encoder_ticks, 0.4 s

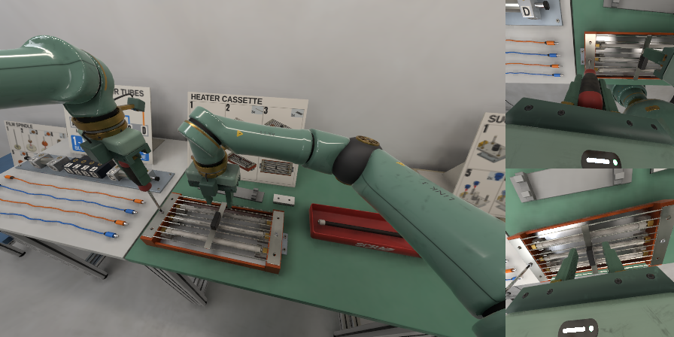R joints 90 5 -78 90 -144 125 57, 453 41 102, 1 1 -100, -30 -95 -1, 46. L joints 127 45 -108 107 142 -105 60, 473 212 197, 1 1 -100, -52 -85 -1, 29. Torso joints 281. Base. Head -8 43. Camera 171 -11 472, 73 -10 -68, -13 -99 0
3072,2102,1156,3073,411,3468,2701,46,3498,2558,819,3267,3658,854,2736,29,281,0,0,2048,1962,2534

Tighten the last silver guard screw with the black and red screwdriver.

3073,2101,1156,3072,411,3468,2700,46,3381,2578,961,3268,3654,746,2178,0,281,0,0,2048,1964,2535
